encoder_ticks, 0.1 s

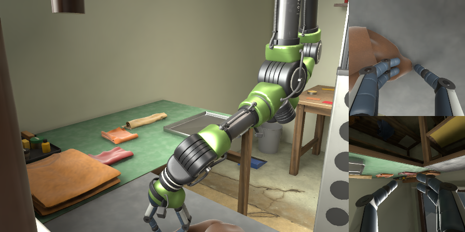R joints -84 -26 89 -66 -87 7, 301 -25 105, 75 43 -50, -50 87 -1, 40, tips 0 -29 146, 12 28 147, -12 28 147. L joints 67 -11 83 38 -53 110, 256 500 19, -1 -1 -100, 96 27 -1, 30, tips 0 24 146, 12 -23 146, -12 -23 147. Torso joints 774. Base. Camera -74 1053 534, 46 -83 -30, -87 -48 -1
1092,1757,3064,1292,1055,2125,40,0,-29,146,12,28,147,-12,28,147,2811,1928,2995,2485,1449,3304,30,0,24,146,12,-23,146,-12,-23,147,774,0,0,2048

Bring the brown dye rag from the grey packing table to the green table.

1092,1757,3064,1292,1055,2125,40,0,-29,146,12,28,147,-12,28,147,2812,1932,2985,2489,1454,3297,30,0,24,146,12,-22,146,-12,-23,147,774,0,0,2048
